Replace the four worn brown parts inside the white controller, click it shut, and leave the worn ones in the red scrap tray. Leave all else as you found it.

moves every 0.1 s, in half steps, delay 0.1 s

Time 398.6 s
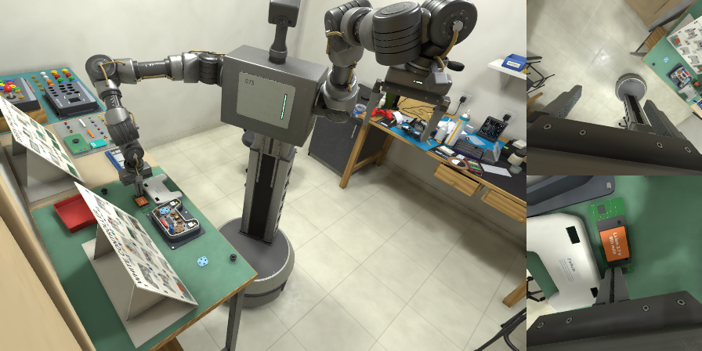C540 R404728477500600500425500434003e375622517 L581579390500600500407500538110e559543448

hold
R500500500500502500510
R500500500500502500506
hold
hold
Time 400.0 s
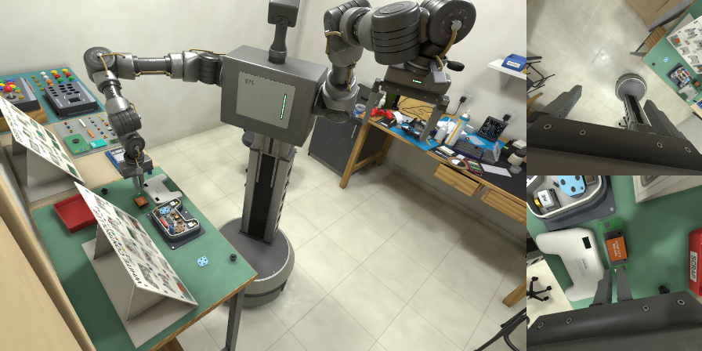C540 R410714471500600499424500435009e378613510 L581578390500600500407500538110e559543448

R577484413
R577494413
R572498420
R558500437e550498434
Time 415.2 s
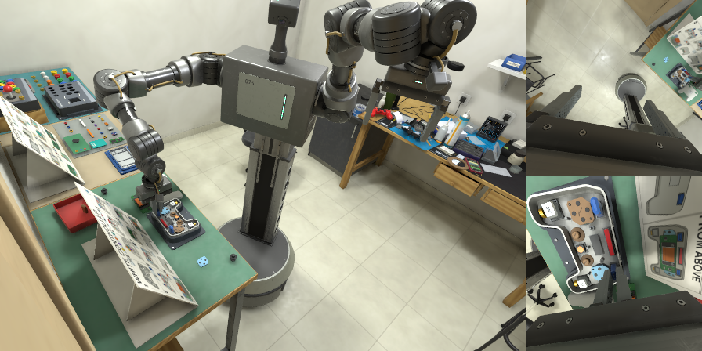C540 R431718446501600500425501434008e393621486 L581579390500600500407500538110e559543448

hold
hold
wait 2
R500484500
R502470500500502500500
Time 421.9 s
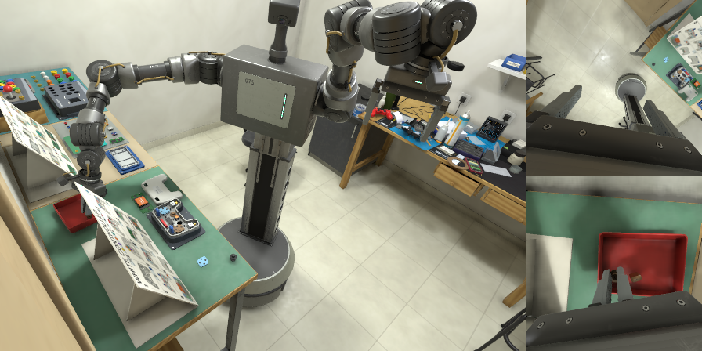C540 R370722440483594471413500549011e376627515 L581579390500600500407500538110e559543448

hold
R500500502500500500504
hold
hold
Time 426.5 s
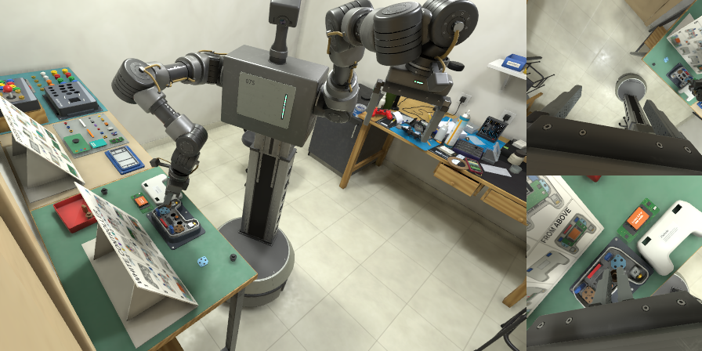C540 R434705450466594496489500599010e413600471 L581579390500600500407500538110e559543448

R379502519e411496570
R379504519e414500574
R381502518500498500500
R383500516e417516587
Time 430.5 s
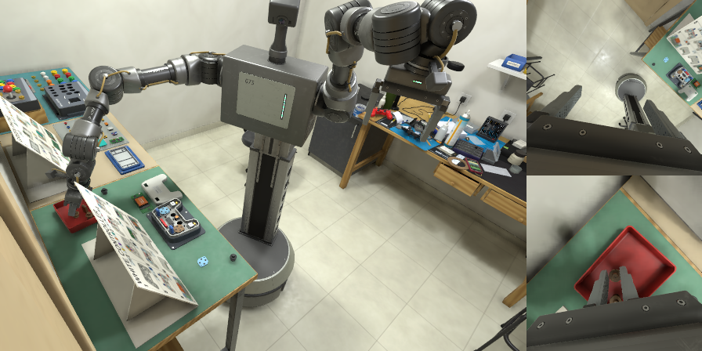C540 R357722442466594494481500598020e385624497 L581579390500600500407500538110e559543448

hold
R500484500
R501470506
R512464536500504500500
R526472572500506500500
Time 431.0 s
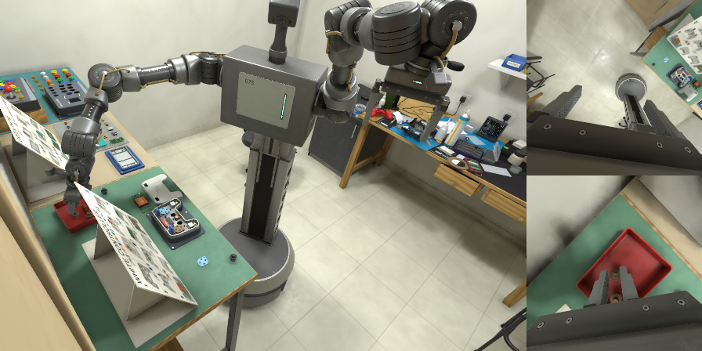C540 R357718444466594494482500598020e383621500 L581579390500600500407500538110e559543448

R536484601500508500500e458476580
R539494610500506500500e462482582
R539500610500506498500e466488577
R538502603500508498500
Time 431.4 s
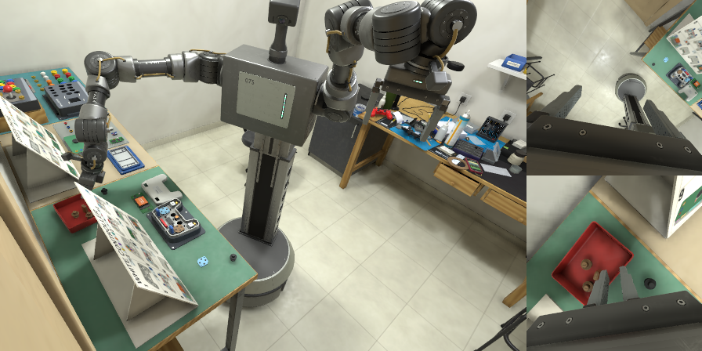C540 R364716463466594495486500599020e375617515 L581579390500600500407500538110e559543448

R530500580
R521500555
R511500528502502500500
hold
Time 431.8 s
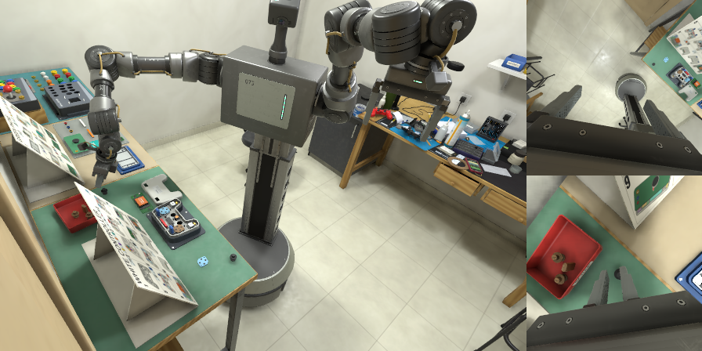C540 R369716475466594496489500599020e372617524 L581579390500600500407500538110e559543448

hold
hold
hold
hold
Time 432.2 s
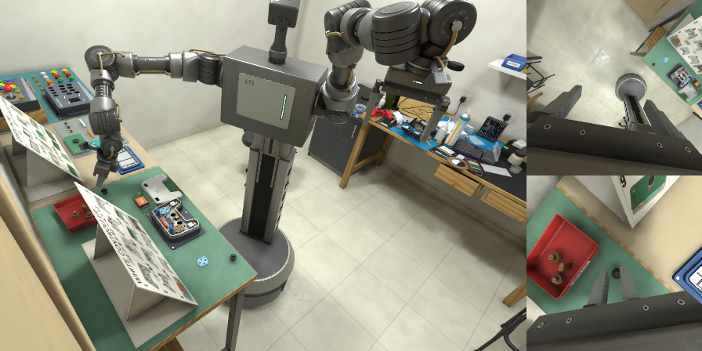C540 R369716475466594497489500599020e373617524 L581579390500600500407500538110e559543448

hold
hold
R500518502
R502532504
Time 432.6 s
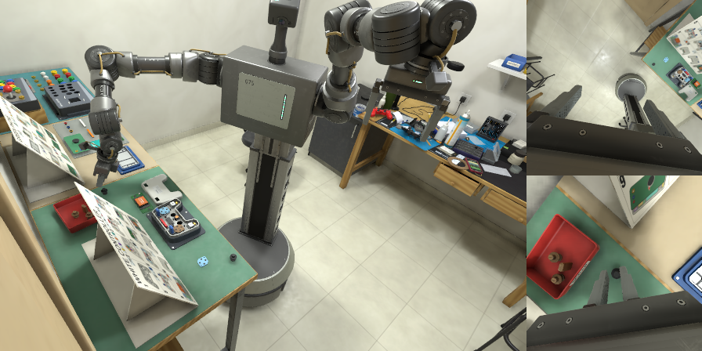C540 R369717475466594497489500599020e373617523 L581579390500600500407500538110e559543448

R502540504
R500530500
R500520500
hold
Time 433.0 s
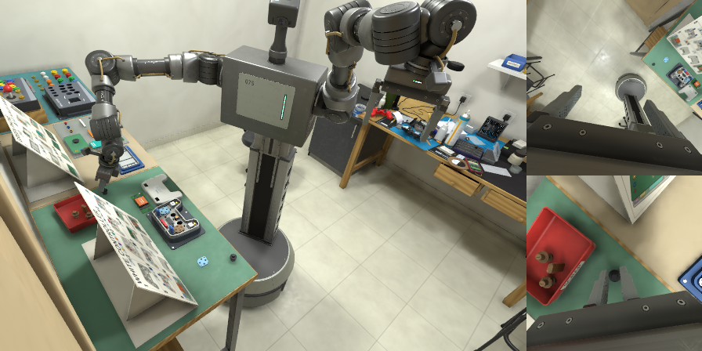C540 R369723476466594497489500599020e373621522 L581579390500600500407500538110e559543448

hold
hold
R500498502500500500488
hold
hold
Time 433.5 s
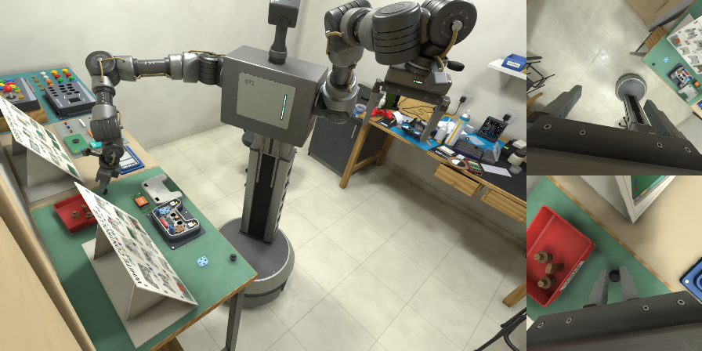C540 R369723476466594497489500599018e373621523 L581579390500600500407500538110e559543448

R502500500
R502498500
R502486500
R502468498
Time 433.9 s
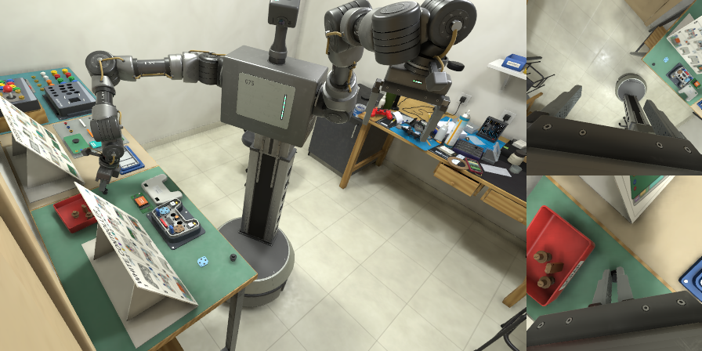C540 R369723476466594497489500599010e373621523 L581579390500600500407500538110e559543448

R519442492
R540424485e506454485
R574428475e515452458
R597444463500500500500e529450425
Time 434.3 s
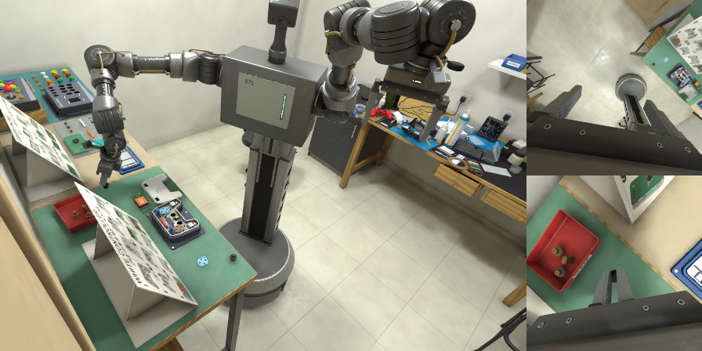C540 R376710473466594496489500599010e374613520 L581578390500600500407500538110e559543448

R616466458e547460395
R620480456e558466384
R622494458e571468380
R622498456e581476381
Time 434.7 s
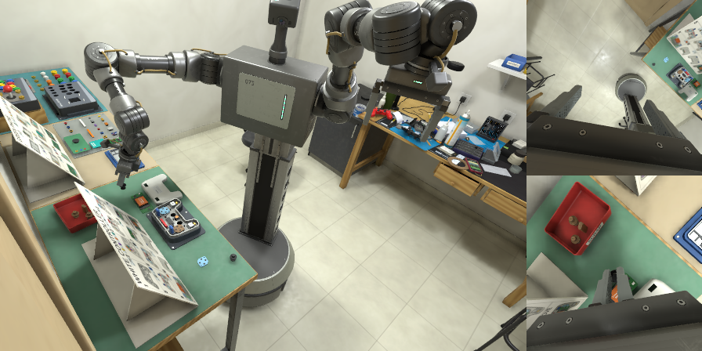C540 R398705465466594496489500599010e384606499 L581579390500600500407500538110e559543448

R622500456e590474386
R622500456e602478392
R622500456e605484402
R622500458e601498416
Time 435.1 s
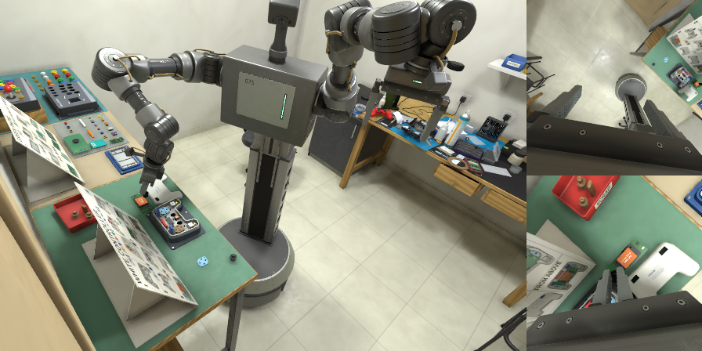C540 R421706457466594496489500599011e403602478 L581579390500600500407500538110e559543448

R616506460e606498424
R603516464e605498434
R572524474e580504453
R538526486
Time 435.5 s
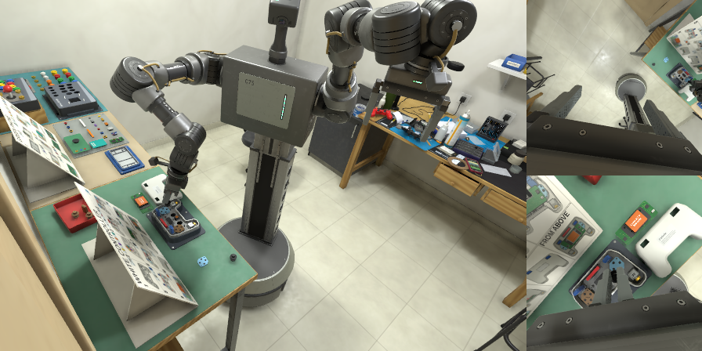C540 R441708450466594496489500599011e422602465 L581579390500600500407500538110e559543448

R513520495
hold
hold
hold
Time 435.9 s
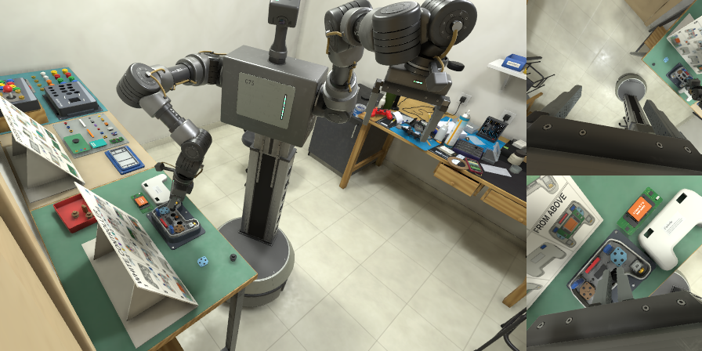C540 R442711449466594496489500599011e423605464 L581579390500600500407500538110e559543448

R502498500
hold
hold
hold
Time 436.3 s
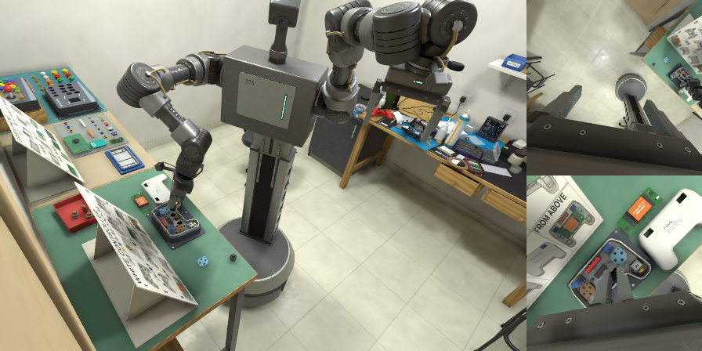C540 R442710449466594496489500599011e423604464 L581579390500600500407500538110e559543448

hold
hold
R500500500
hold
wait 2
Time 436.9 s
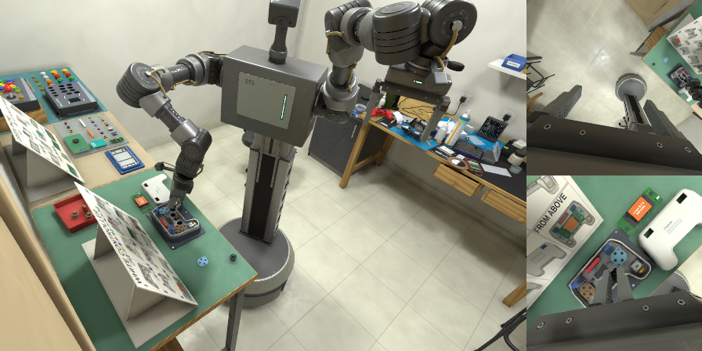C540 R442710449466594496489500599011e423604464 L581579390500600500407500538110e559543448

R498518502
R498536502
R498544502
R498538500
R500532498
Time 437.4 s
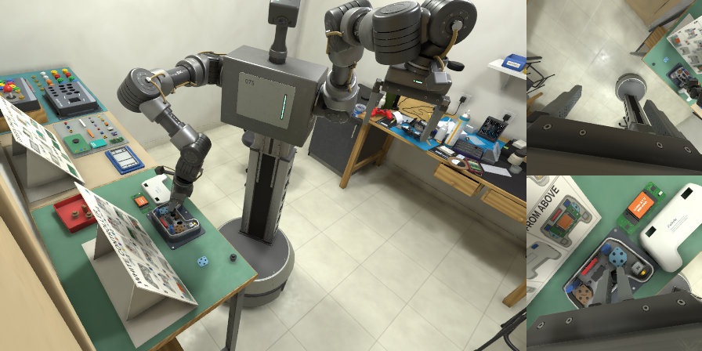C540 R442717449466594496489500599011e423610463 L581579390500600500407500538110e559543448

R500526500
R500516500
hold
hold
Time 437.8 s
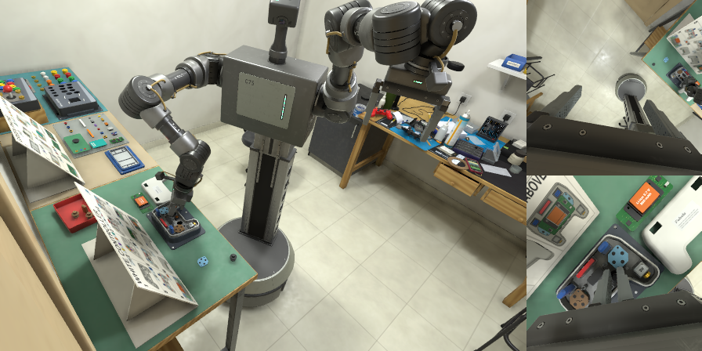C540 R442721449466594496489500599011e424614463 L581579390500600500407500538110e559543448

R500500502500500500504
hold
hold
R500500500
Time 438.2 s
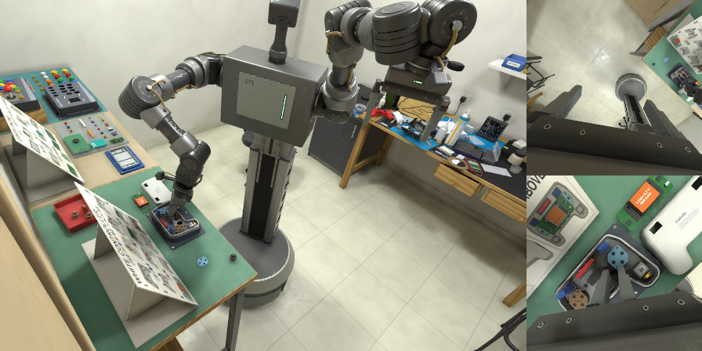C540 R442721449466594496489500599015e424614463 L581579390500600500407500538110e559543448

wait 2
R500484500
R500468498500502500500
R503454492497510496500
R506452485495518491500
R507464477492530487500e480468514
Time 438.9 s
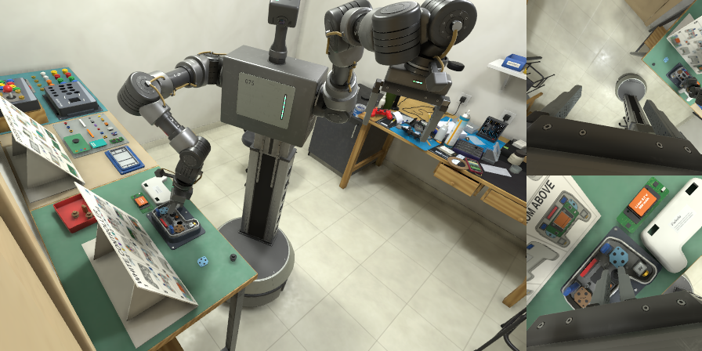C540 R442714448468595496495502600015e422608464 L581579390500600500407500538110e559543448

R506480470492536485500
R506494468490540485500
R506498466492540485500
R508500467492540483500
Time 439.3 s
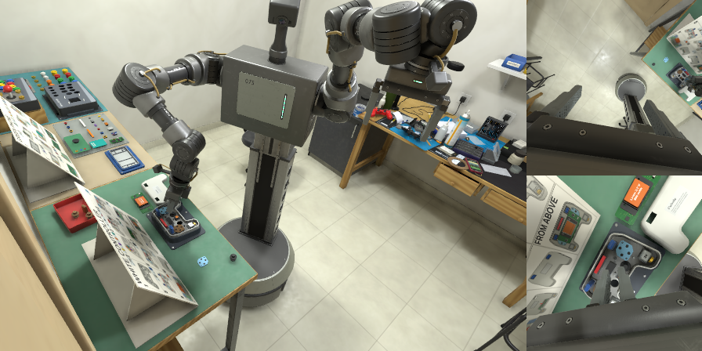C540 R443711443476597497517507598015e418606467 L581579390500600500407500538110e559543448

R510498467494542483500
R508498469494542483500
R508498469496542485500
R508498469496542483500
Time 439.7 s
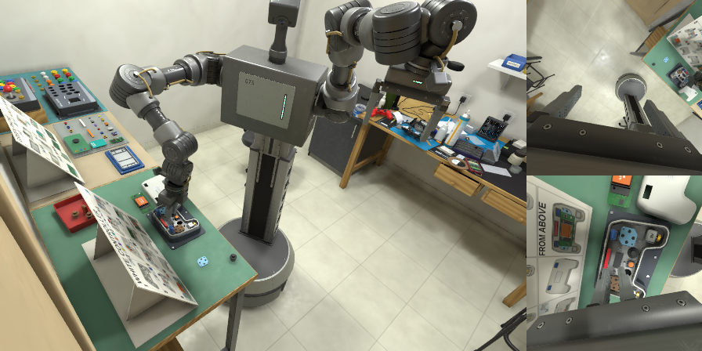C540 R445711436486599499544507590015e414609468 L581579390500600500407500538110e559543448

R510498467498542484500
R510498467498540484500
R508502469500538486500
R505514476499530490500e498518500
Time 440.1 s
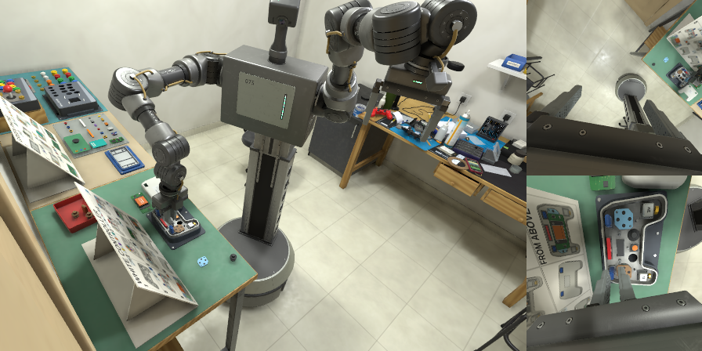C540 R447711429497600500569502572015e413612469 L581579390500600500407500538110e559543448

R503530488499518494500e500522498
R502536496500508498500
R500532498
R500520500500500500500
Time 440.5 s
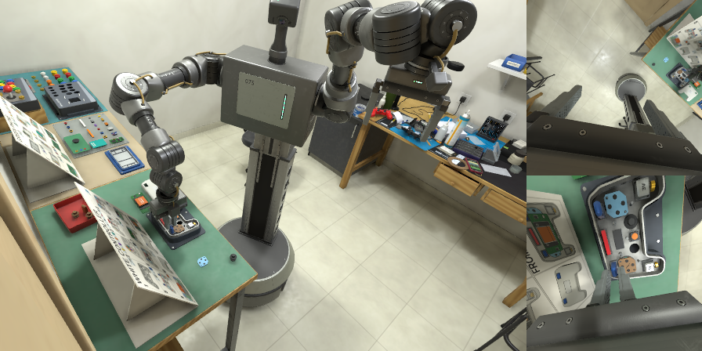C540 R447716428500600501575500566015e414616468 L581579390500600500407500538110e559543448

hold
hold
hold
R500500500500500500493
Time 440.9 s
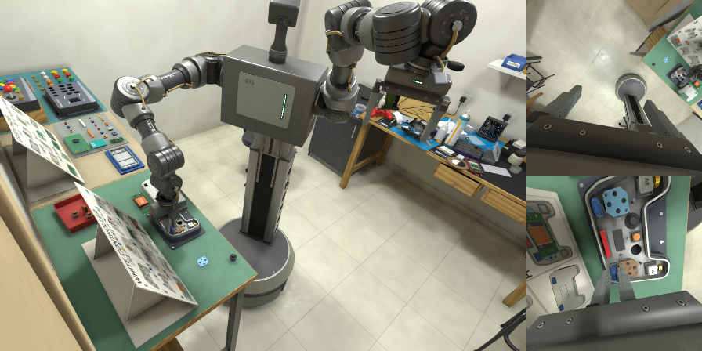C540 R447718428500600500575500566015e414617468 L581579390500600500407500538110e559543448

hold
hold
hold
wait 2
R500492500500500500497
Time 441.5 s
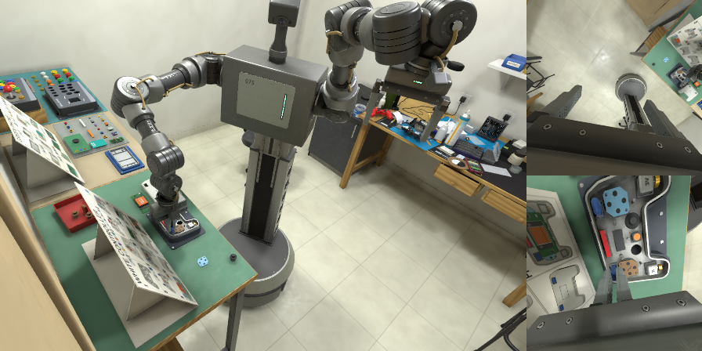C540 R447718428500600500575500566008e414617468 L581579390500600500407500538110e559543448

R500480500
R502456498
R502432498
R516438482
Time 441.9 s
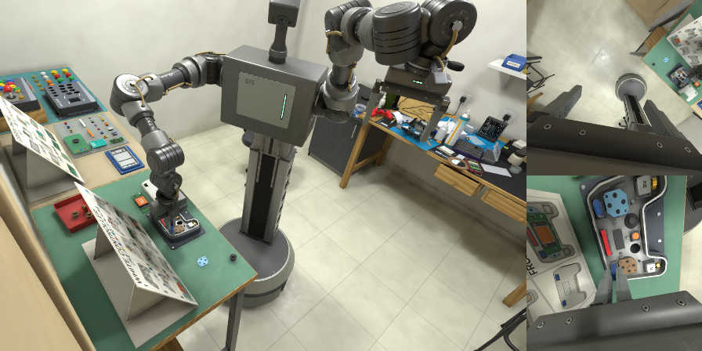C540 R447712427500600500575500566008e413613469 L581579390500600500407500538110e559543448

R542474453
R558520435500500500500
R561552431e588538452
R545568449
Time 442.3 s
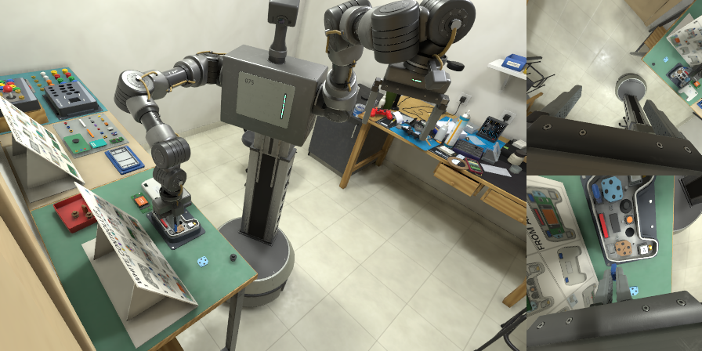C540 R456711417500600500575500566008e425614462 L581579390500600500407500538110e559543448

R523572473
R505562495
R498544502
R498526502
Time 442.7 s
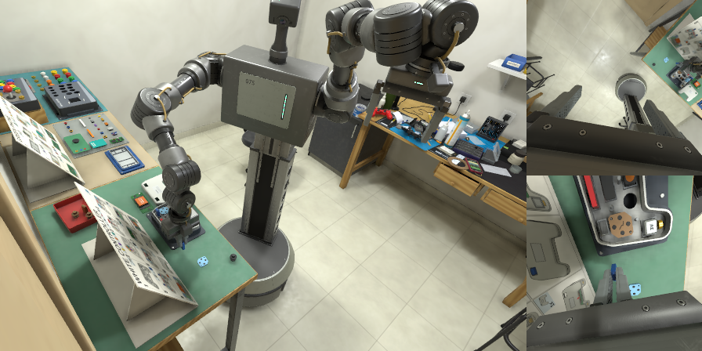C540 R459721414500600500575500566008e432623460 L581579390500600500407500538110e559543448

hold
hold
hold
hold
